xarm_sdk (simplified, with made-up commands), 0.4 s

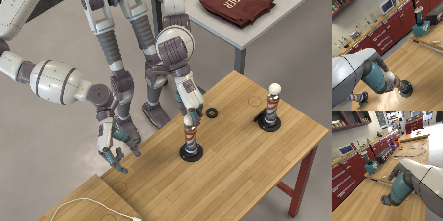R 740 -362 146, 68 36 -64, 47 -88 0, 38, tips 21 18 153, 21 98 155, 9 54 93. L 741 -111 215, 1 0 -100, -100 -5 -1, 25, tips 23 -25 153, 22 -87 154, 9 -54 81. Base. Camera 1676 -664 1565, -57 28 -77, 51 86 -6
right.set_servo_cartesian([740.3, -361.8, 145.8, 179.9, -50.3, 28.0])
right.set_gripper_position(268)
right.move_thumb(21.1, 17.8, 153.0)
right.move_index(21.2, 97.5, 154.9)
right.move_middle(8.8, 54.0, 92.7)
left.set_servo_cartesian([740.8, -111.2, 214.8, -179.4, 0.2, -87.1])
left.set_gripper_position(178)
left.move_thumb(22.7, -25.2, 153.2)
left.move_index(22.4, -87.4, 154.2)
left.move_middle(8.9, -53.8, 80.9)
base.move(0.0, 0.0, 0.0)

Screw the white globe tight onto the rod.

right.set_servo_cartesian([740.4, -361.9, 145.6, 180.0, -50.3, 28.0])
right.set_gripper_position(270)
right.move_thumb(21.1, 17.4, 153.1)
right.move_index(21.2, 97.7, 154.9)
right.move_middle(8.8, 54.0, 92.9)
left.set_servo_cartesian([740.7, -111.6, 213.2, -179.8, -0.2, -66.3])
left.move_thumb(21.7, -25.1, 153.2)
left.move_index(22.2, -85.6, 154.3)
left.move_middle(8.9, -54.8, 92.9)
base.move(0.1, -0.1, 0.0)
